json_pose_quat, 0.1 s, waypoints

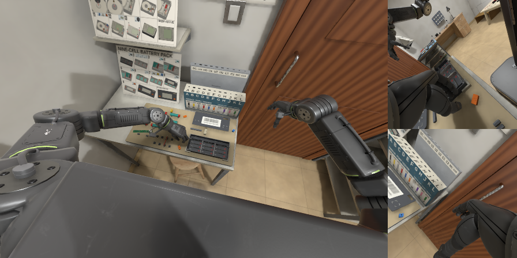R 527 -264 214, 0 0 -100, 99 14 0, 81, tips 13 -10 103, 18 89 104, 3 89 105, -11 90 102, -24 88 86. L 393 144 65, 0 -6 -100, 8 100 -6, 16, tips 13 -25 105, 20 -54 106, 5 -53 105, -8 -34 54, -18 -33 49. Base. Head 12 60. Camera 119 13 695, 49 11 -87, 21 -98 0
{"right": {"position": [0.527, -0.264, 0.214], "rotation": [0.001, 0.655, 0.756, 0.000], "gripper": 0.081, "thumb": [0.013, -0.010, 0.103], "index": [0.018, 0.089, 0.104], "middle": [0.003, 0.089, 0.105], "ring": [-0.011, 0.090, 0.102], "little": [-0.024, 0.088, 0.086]}, "left": {"position": [0.393, 0.144, 0.065], "rotation": [0.002, 0.038, 0.999, -0.031], "gripper": 0.016, "thumb": [0.013, -0.025, 0.105], "index": [0.020, -0.054, 0.106], "middle": [0.005, -0.053, 0.105], "ring": [-0.008, -0.034, 0.054], "little": [-0.018, -0.033, 0.049]}, "base": [0.000, 0.000, 0.000], "head": [0.211, 1.046]}

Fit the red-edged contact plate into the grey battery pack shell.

{"right": {"position": [0.527, -0.263, 0.215], "rotation": [0.002, 0.656, 0.755, 0.002]}, "left": {"position": [0.385, 0.221, 0.063], "rotation": [0.001, 0.024, 1.000, -0.011], "gripper": 0.015, "thumb": [0.013, -0.026, 0.105], "middle": [0.006, -0.053, 0.105], "ring": [-0.008, -0.034, 0.055], "little": [-0.018, -0.033, 0.050]}, "head": [0.201, 1.043]}
